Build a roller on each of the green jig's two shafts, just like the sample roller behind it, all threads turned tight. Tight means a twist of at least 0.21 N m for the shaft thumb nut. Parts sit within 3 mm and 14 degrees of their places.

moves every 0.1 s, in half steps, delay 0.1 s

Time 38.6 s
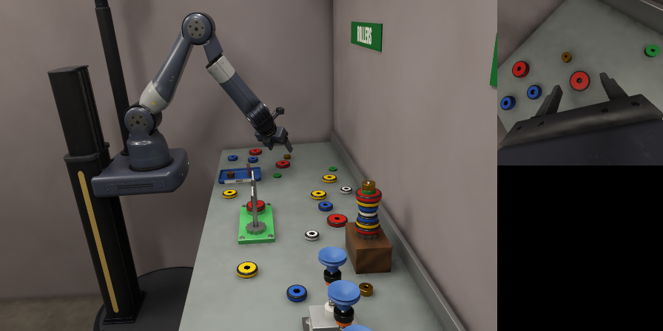C521 R519626613534577554584500447076e458507583

R506512525502496500500
R503504512
R499500506
hold
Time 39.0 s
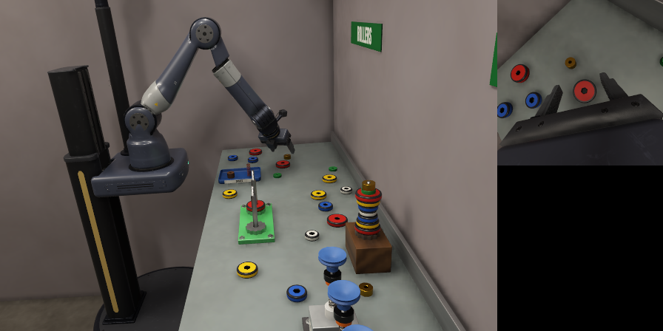C521 R521630620532577556586500450076e462510587

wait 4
R498498498
hold
hold
hold
R498520496500504500500
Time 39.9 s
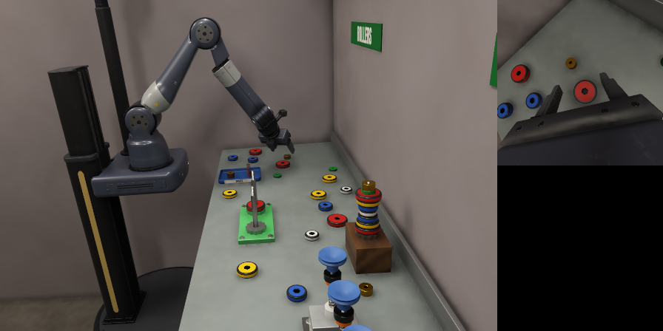C521 R521630620532577556586500450076e462510587

R497540494500510500500
R497548494500510500500
R498544496500506498500
R498536496
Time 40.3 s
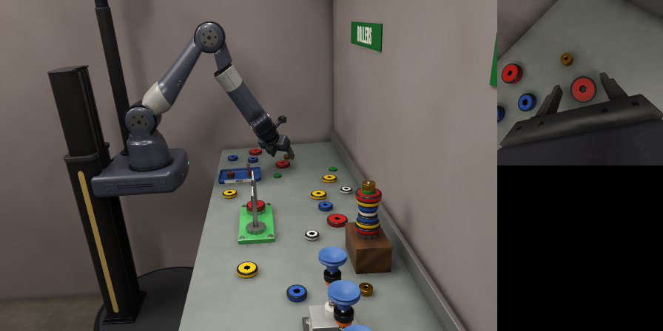C521 R521637619535577554584501445076e466514587

R498526498500502500476
R498516500
hold
hold
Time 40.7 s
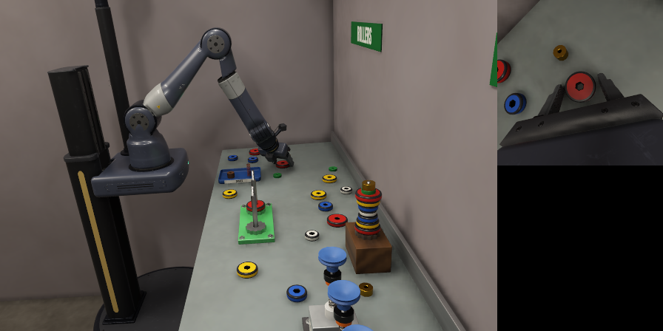C521 R521643619536577553583500444064e470519587

hold
hold
R500498498500500500492
hold
hold
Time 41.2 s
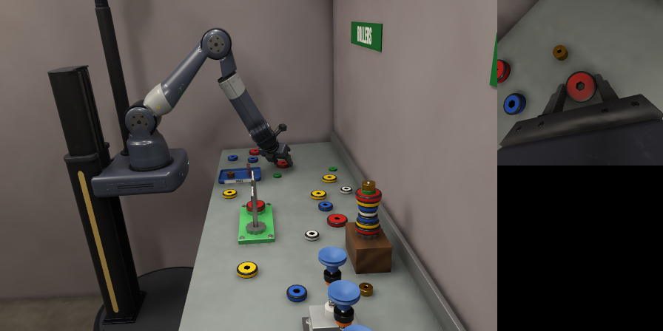C521 R521643618536577553583500444058e470519587

hold
R496476496
R493454485500502500500
R488442459500506500500
R484438432500510500500
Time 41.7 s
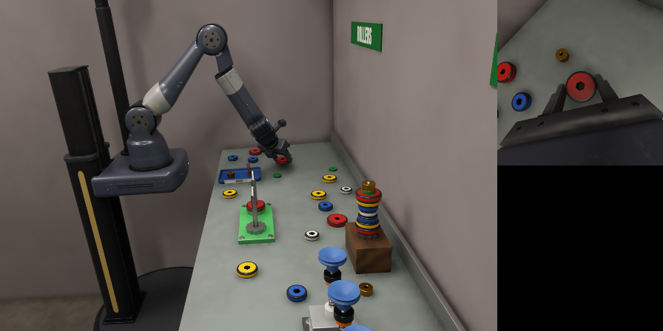C521 R520637616537577553582500443058e467515586

R479436416500514500500
R478436414500514500500
R480436414500514500500
R480438414498514500500
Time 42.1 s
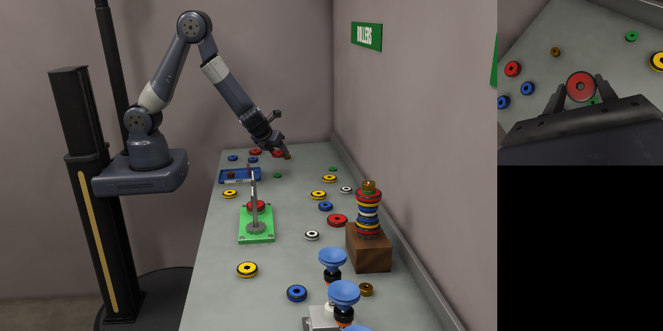C521 R516623599542576549576500435058e455504577

R480438414498514500500
R480438414500512500500
R478440412500512500500
R478444408500514500500
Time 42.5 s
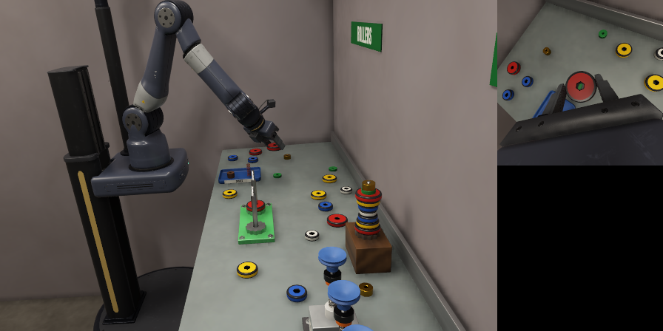C521 R512610580547576545569500428058e440496571

R478450408500514502500
R478456406500514502500
R479464402498516500500
R477470398498516500500
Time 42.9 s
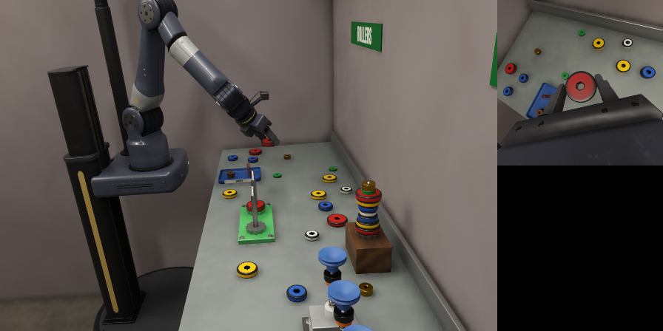C521 R507599559551577539561500421058e429492567

R477478398500514500500
R475486395500514500500
R475496395500514500500
R475502393500514500500
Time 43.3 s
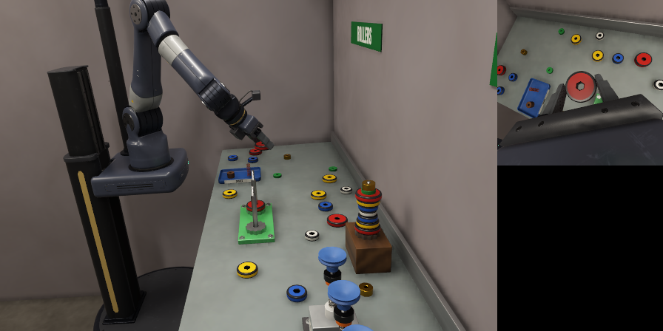C521 R502595539555577534553500415058e425492561

R475506393498514500500
R475510395498514500500
R477514398500514500500
R477514400500514500500
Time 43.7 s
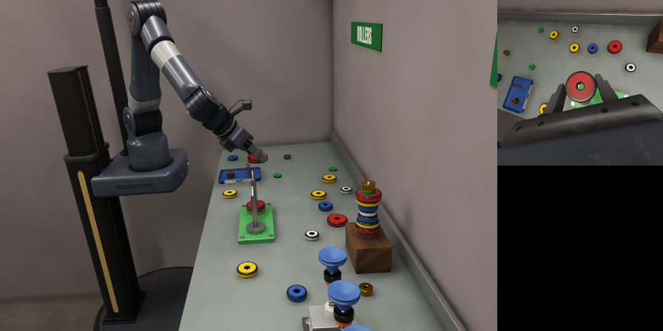C521 R496597513558576527542500409058e424496551

R478512408498514500500
R481510424498512500500
R487512449500508500500
R494516475500504500500
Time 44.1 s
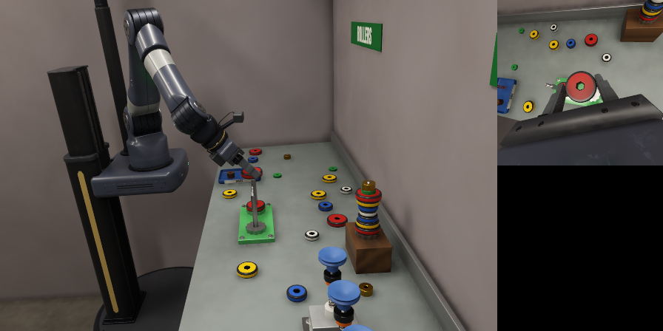C521 R491600494561576522534500406058e424501540

R499512492
hold
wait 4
R500498504
hold
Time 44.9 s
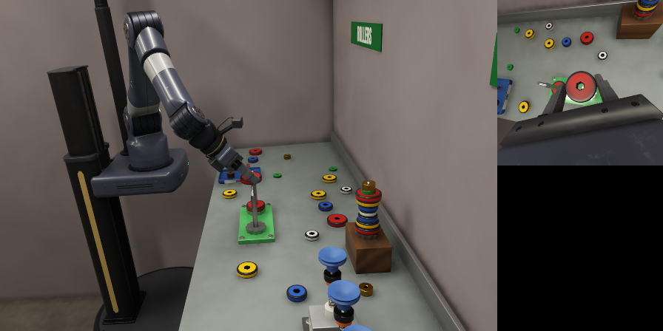C521 R491602492561576521533500405058e424503537

hold
hold
R500518500500498500500
R500536500500496500500
R500544500
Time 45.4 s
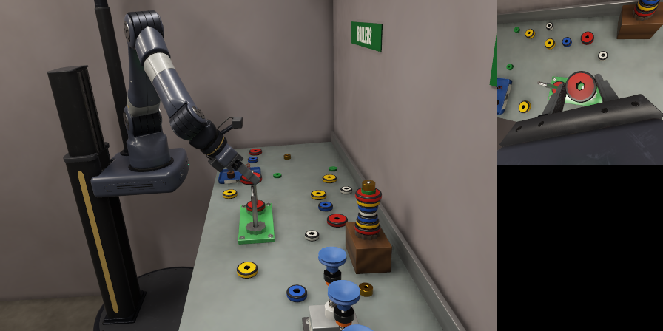C521 R491603492561577521533500406058e425503537

R498542500
R498546502
R500550502
R500562500
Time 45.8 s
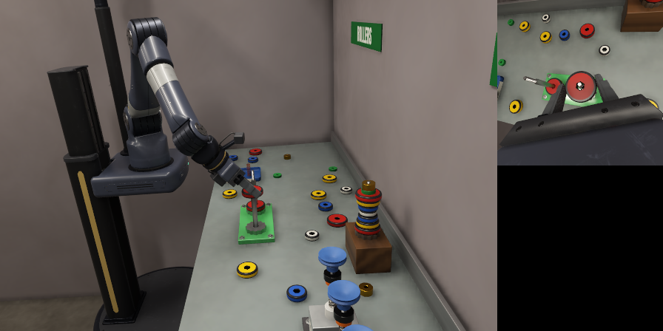C521 R491614492560576522534500406058e427508532

R498572502
R500574502
R500568502
R498550502
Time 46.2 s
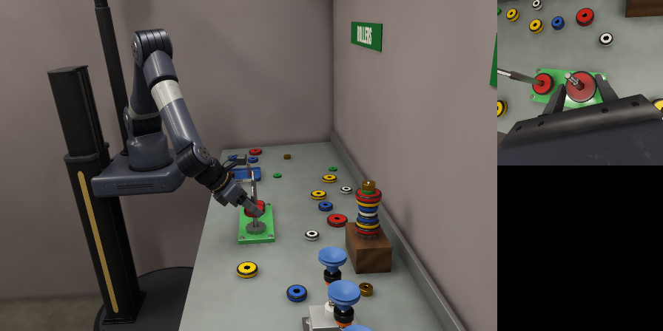C521 R491629492560576522534500406058e431516525

R498532502500500500513
R500514502
hold
hold
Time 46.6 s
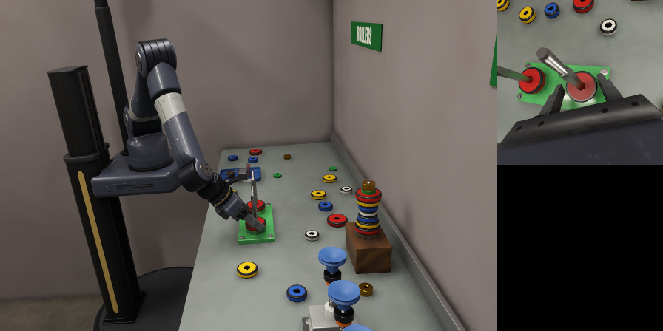C521 R491637492560577522534500406066e433521521

hold
hold
R483488492
R466476479500502500500
R466472453500508500500
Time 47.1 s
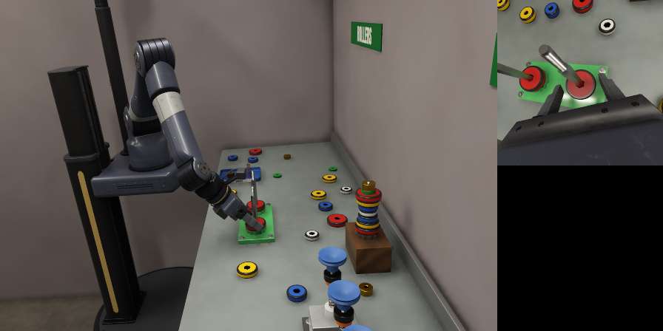C521 R489635491560577522534500406071e432521521

R477476426500516500500
R488486407500522500500
R499492398500526500497
R503494396498528500500
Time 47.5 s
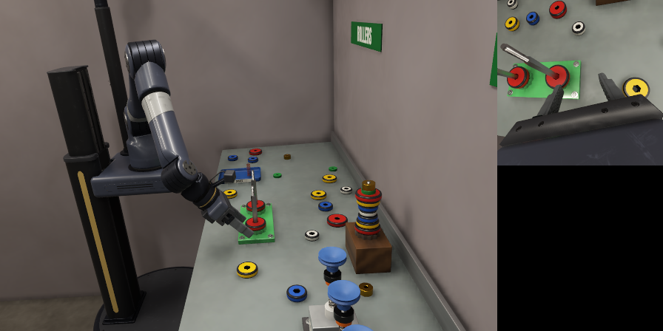C521 R485631474563576514522501402071e427521518

R503494400498526500500
R502494416500522500500
R502494432500518500500
R502496456498512500500
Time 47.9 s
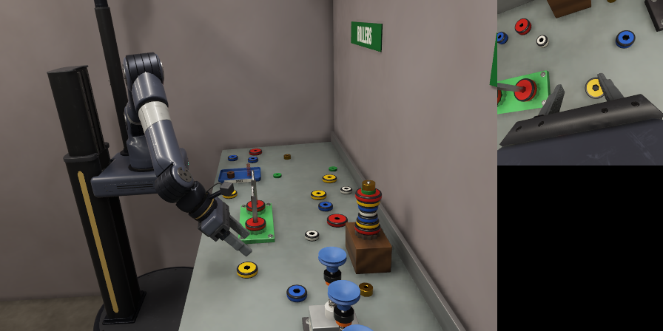C521 R485630453564577503504501400068e426529512

R500498474498508500500
R499496488
R500498496500502500500
hold
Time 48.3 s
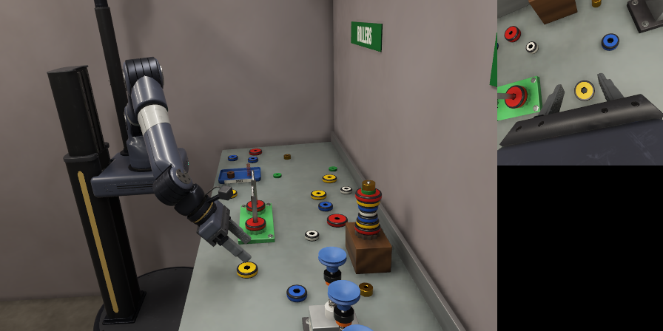C521 R485630448564577500499500400068e425531511

hold
hold
R498520502498506500500
R498542502498510500500
R498548502500508500500
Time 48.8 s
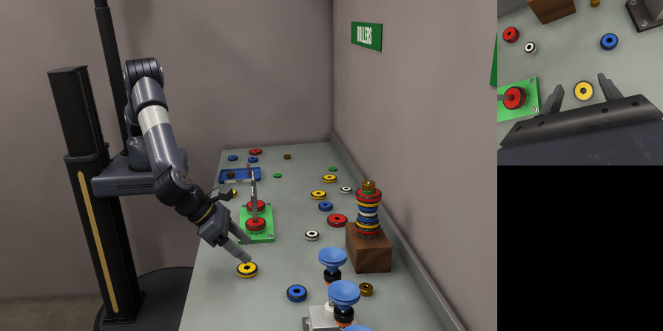C521 R485632447564577498497500400068e426532510

R498542502500506500500
R500536502
R500528502500500500477
R500514502
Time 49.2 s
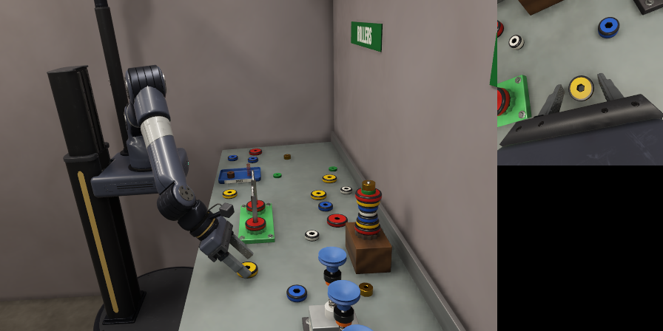C521 R485641448564577495492500400068e427537508

hold
R500500502
hold
hold
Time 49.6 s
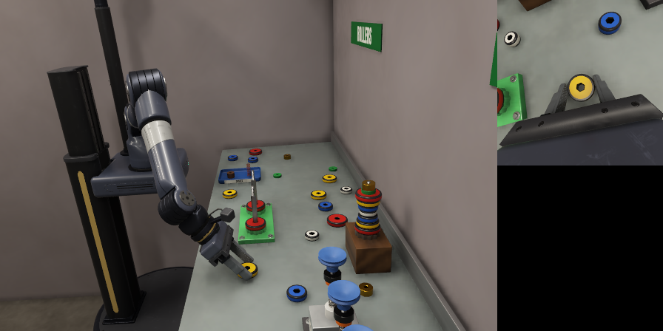C521 R485643448564577495493500400051e427539507

R500500502500500500492
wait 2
R498478502
R497452506
R494430524498498500500
R488424543500494500500
R482430565500490500500
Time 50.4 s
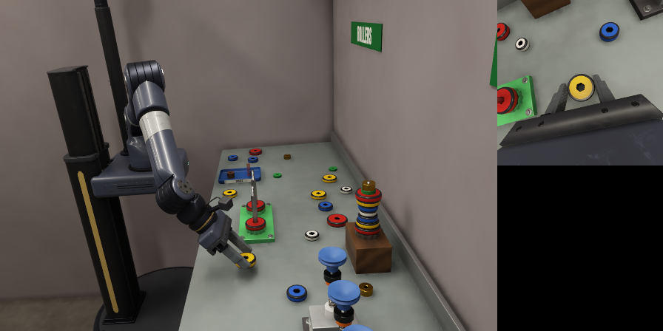C521 R484635450564577495493500400051e426531511

R479442582500488500500
R478450594500486500500
R476452594502486500500
R478452594502484500500
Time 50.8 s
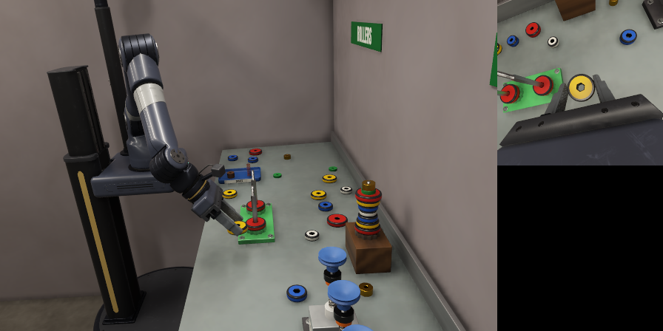C521 R480622466564577500501499400051e422515521

R480454593500484500500
R483454595500486500500
R491454596502486500500
R501456599502484500500
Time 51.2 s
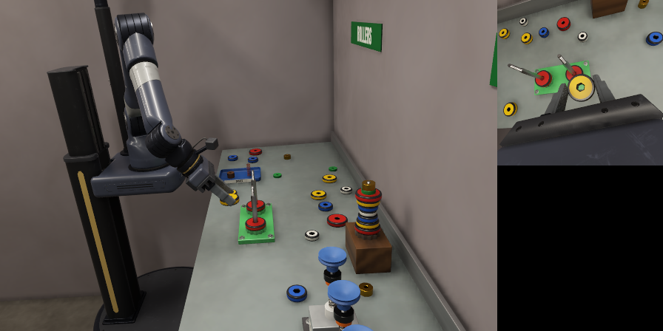C521 R476611486564577507512499401051e418502535

R513460598500482500500
R534468591500484500500
R553476579500486500500
R560484568502486500500
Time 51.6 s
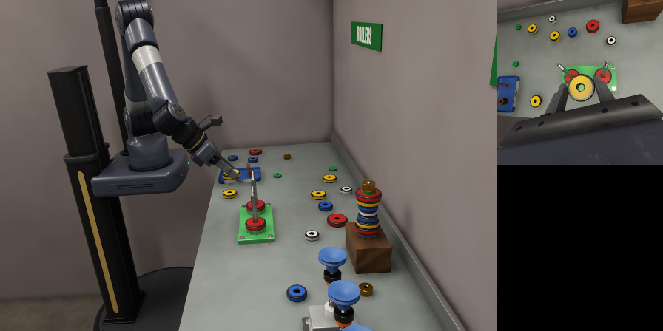C521 R478603505563577514522499403051e417494549

R553490553502488500500
R537500533500492498500
R520510518500496498500
R507508507
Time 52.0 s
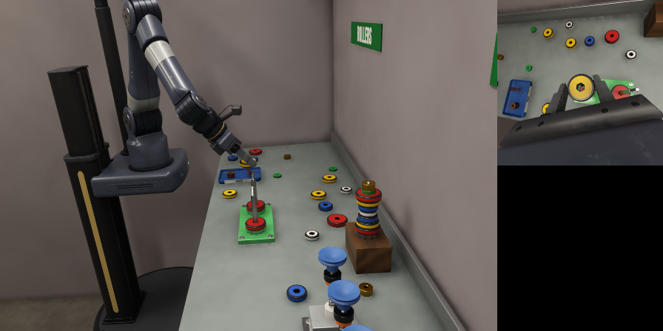C521 R491601519561577520532500405051e421493554

R502502502
hold
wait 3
R498500498
hold
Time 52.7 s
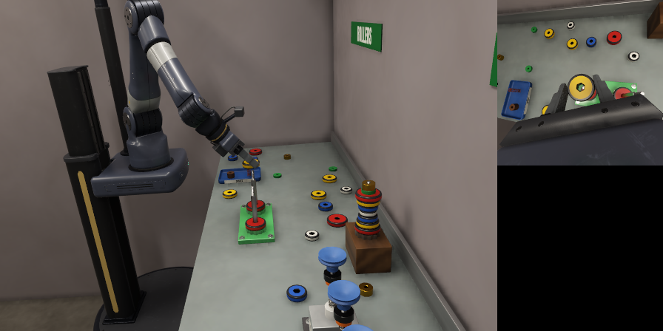C521 R492602520561577521532500405051e422494553

hold
hold
R502516500
R502532500
R502542500
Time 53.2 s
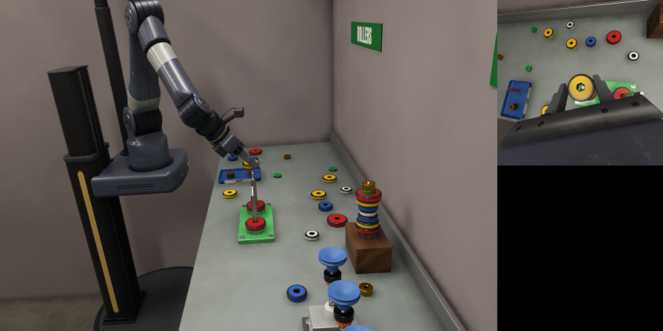C521 R492603520561577521532500405051e423494552

R500542500
R500542502
R500544500
R500552500
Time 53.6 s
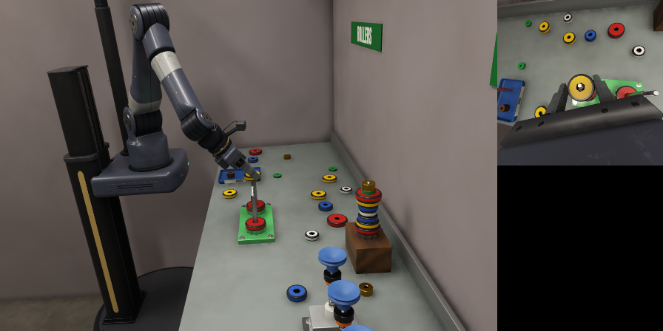C521 R492613520561577521532500405051e427498547

R498562500
R498566500
R498562500
R500544500
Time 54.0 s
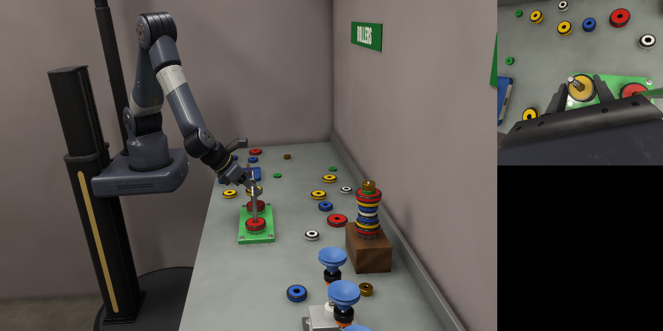C521 R492624520561577521532500405051e433505539

R500526500498500500513
R498512502
R498502502500500500500
hold
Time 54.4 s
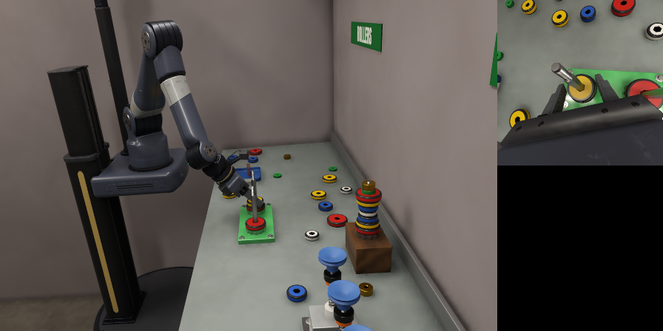C521 R492633520561577521532500405058e436510535

hold
hold
R476492494
R453484490
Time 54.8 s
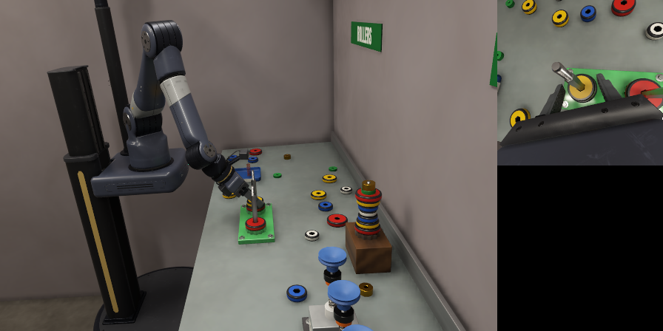C521 R492633520561577521532500405064e436510535

R433478510500494500500
R424480539500490500500
R439488573500486500500
R463500599500482500505
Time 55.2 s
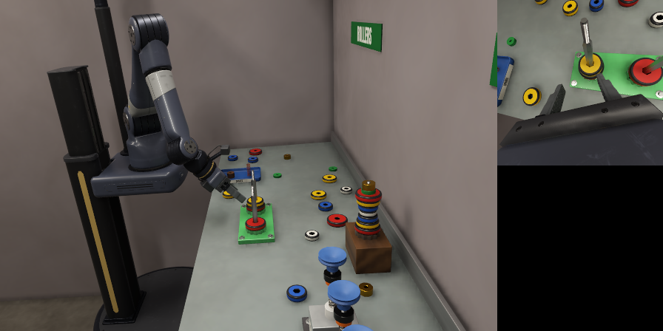C521 R479629522560577523536500407064e428505536

R476504610500480500500
R480504611500480500500
R483504595500484500500
R485504579502486500500
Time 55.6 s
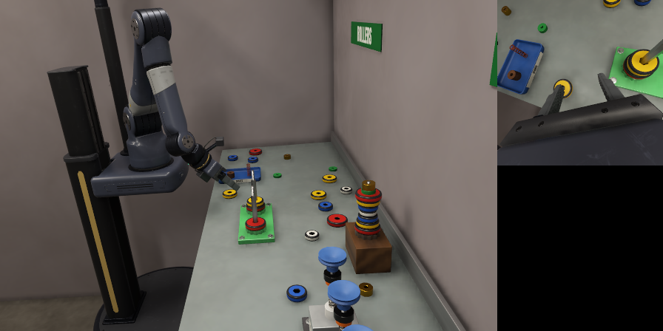C521 R472629548556577531550499413069e429501542

R489502553502490500500
R493502536500494500500
R496500518500496500500
R497500508
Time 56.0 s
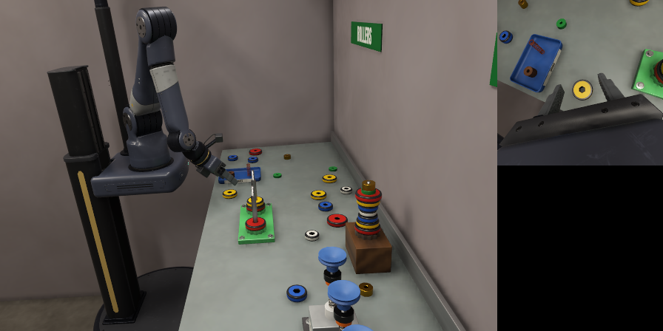C521 R470630558554577535555500417069e432501546

hold
R500500502
hold
hold
R498516500500492500500
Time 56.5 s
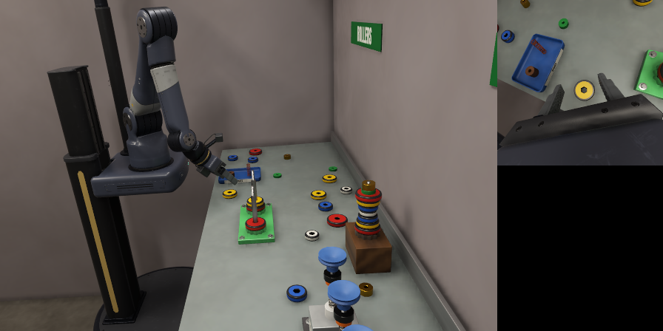C521 R470630559553577536556500417069e432501546

R498534502500484500500
R498544502500484500500
R500546502500486500500
R500540500
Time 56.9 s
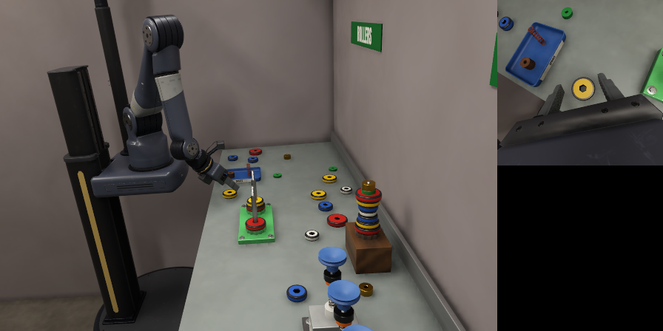C521 R469637559550576541564500423069e437506540

R500530500
R498516500
hold
hold
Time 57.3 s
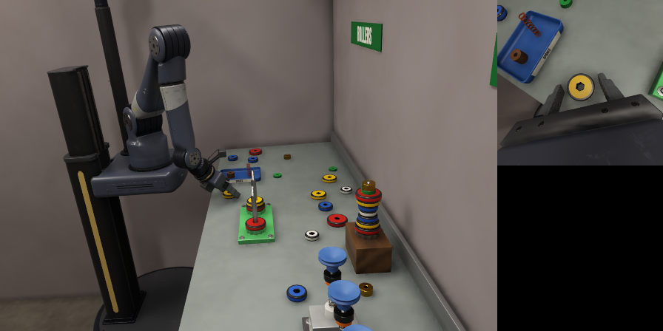C521 R469643559549576542565500424069e441513535

R500500500500498500476
hold
R500500500500500500500
hold
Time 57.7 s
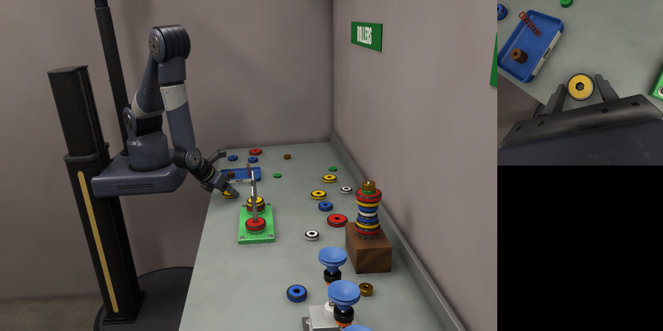C521 R469643559548576543566500425055e441513535

hold
hold
R500500502500500500492
hold
hold
R498500500
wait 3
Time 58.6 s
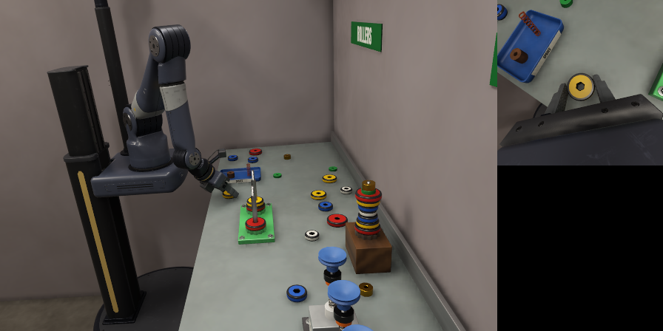C521 R469643559549576542566500425051e441513535

R500478498
R503454492500502500500
R508436475500506500500
R514426457500510500500
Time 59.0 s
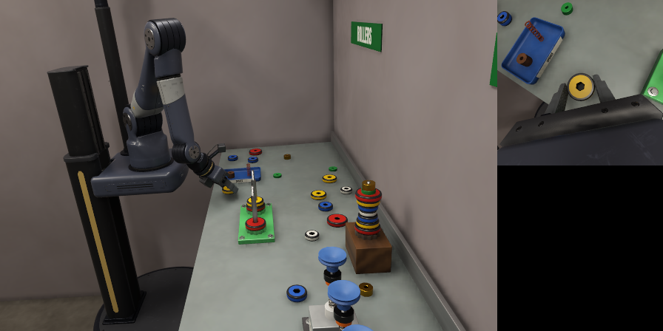C521 R470637558549577542565500424051e438509538

R517420445500510500500
R517418441500512500500
R519418439500512500500
R519422439500512500500
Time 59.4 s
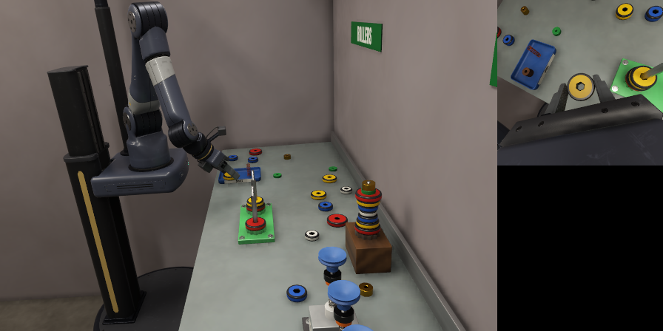C521 R474619546552577537558500419051e425497549

R522424434500512500500
R522428430500514500500
R525434424500514500500
R527444420500514500500
